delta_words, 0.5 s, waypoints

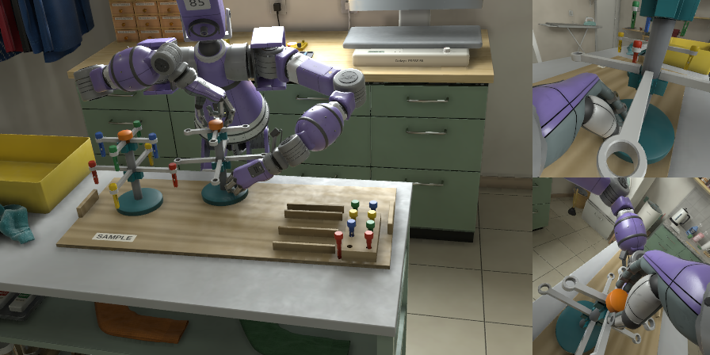R -202 689 1605, 0 100 0, 100 0 -7, 45, tips 15 17 124, 23 76 125, 7 77 125, -10 40 66. L -168 887 1581, -46 75 48, 80 13 58, 3, tips 15 -38 125, 23 -56 125, 6 -56 125, -10 -40 66. Base. Camera 934, -4 48 88, 100 9 0

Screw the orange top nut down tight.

R down 1 near 2 ccw 64 close 10t500505500i500495500m500495500r500500500 L down 10 away 1 tipright 1 open 7t500501500i500500500m499486506r500500500 B500500500
